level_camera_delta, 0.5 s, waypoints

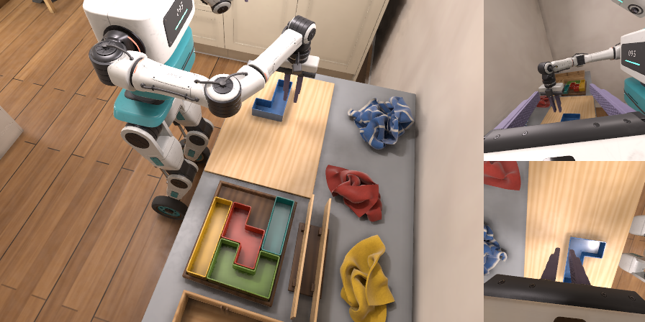R 169 821 757, 2 100 -3, -96 2 28, 24. L 86 601 988, -1 10 -99, -100 7 1, 128. Base. Camera 935, 0 85 52, 100 0 0

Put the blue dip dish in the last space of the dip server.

R496517538503500502500 L500500500 B500500500
